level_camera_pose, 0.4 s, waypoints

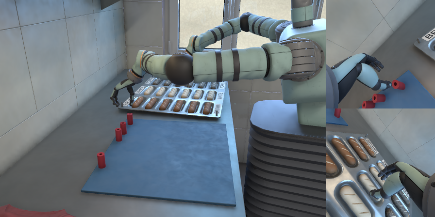R 67 412 1379, 0 100 0, -100 0 6, 41, tips 13 12 105, 18 66 106, 3 66 105. L -161 414 1048, 1 100 1, 100 -1 -8, 40, tips 12 -13 105, 18 -66 106, 3 -66 105. Base. Camera 1270, 0 39 92, 100 1 0
R517603595500600500400500506041t500500500i500500500m500500500 L460603512501600501600499492040t500500500i500500500m500500500 B500500500

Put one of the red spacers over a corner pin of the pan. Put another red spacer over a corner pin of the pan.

L460603512500600501600500492041 B510596593
